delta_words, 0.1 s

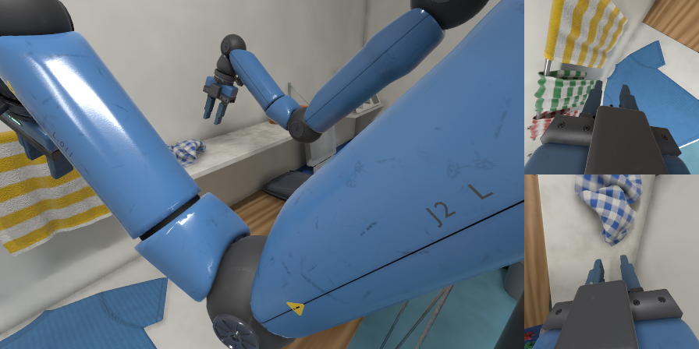R -177 152 833, -43 90 9, -83 -43 34, 32. L -330 110 350, -54 71 45, 72 67 -20, 34. Base. Camera 1408, -3 41 91, 100 6 0

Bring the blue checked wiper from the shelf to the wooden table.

R left 13 down 15 away 13 ccw 4 tipright 7 L right 0 B500500500
